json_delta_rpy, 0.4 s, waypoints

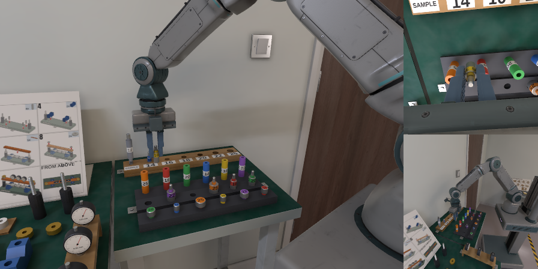R 587 210 105, -1 0 -100, -30 -95 0, 15. Base. Camera 12 471 392, 76 -55 -35, -59 -81 1

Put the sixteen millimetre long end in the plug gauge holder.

{"arm": {"position": {"x": 77.1, "y": -64.9, "z": -26.5}, "rotation": {"roll": 0.4, "pitch": 0.0, "yaw": 0.0}, "grip": 0.00}, "base": {"forward": -0.1, "left": 0.0, "turn_left": 0.0}}
